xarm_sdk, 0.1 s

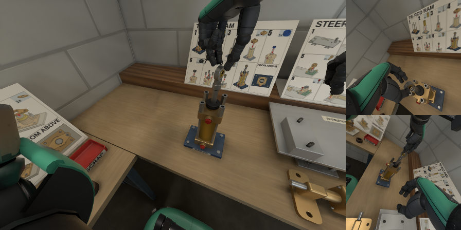R 442 -183 1121, 1 0 -100, 34 94 0, 26, tips 14 26 124, 24 67 125, 6 67 125, -10 40 66, -21 39 59. L 441 49 1151, 1 -1 -100, -65 -76 1, 20, tips 15 -29 124, 23 -65 126, 7 -64 125, -10 -40 66, -21 -39 60. Base. Head 24 36. Camera 154 35 1256, 63 33 -71, 40 -91 -7
right.set_servo_cartesian([441.5, -183.3, 1121.0, 179.7, 0.8, 160.4])
right.set_gripper_position(228)
right.move_thumb(14.5, 26.5, 124.0)
right.move_index(23.7, 67.1, 125.2)
right.move_middle(6.2, 67.5, 124.9)
right.move_ring(-9.9, 40.2, 65.9)
right.move_little(-21.1, 38.7, 59.3)
left.set_servo_cartesian([441.2, 49.0, 1150.6, 179.7, -0.7, -40.8])
left.set_gripper_position(180)
left.move_thumb(15.0, -28.9, 124.4)
left.move_index(23.5, -64.7, 125.8)
left.move_middle(6.6, -63.8, 124.9)
left.move_ring(-9.7, -40.2, 66.1)
left.move_little(-20.9, -38.6, 59.7)
base.move(0.0, 0.0, 0.0)
head.move(24.1, 36.1)

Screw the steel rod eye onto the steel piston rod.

right.set_servo_cartesian([441.5, -183.0, 1120.9, 179.7, 0.8, 160.4])
right.move_thumb(14.6, 26.4, 124.0)
right.move_ring(-10.3, 39.5, 65.4)
right.move_little(-20.7, 38.6, 59.2)
left.set_servo_cartesian([440.4, 48.6, 1142.2, 179.6, 0.0, -24.3])
left.set_gripper_position(103)
left.move_thumb(15.0, -33.9, 124.4)
left.move_index(23.5, -58.7, 125.8)
left.move_middle(6.6, -59.8, 125.9)
left.move_ring(-9.7, -40.3, 66.3)
left.move_little(-20.6, -38.5, 59.6)
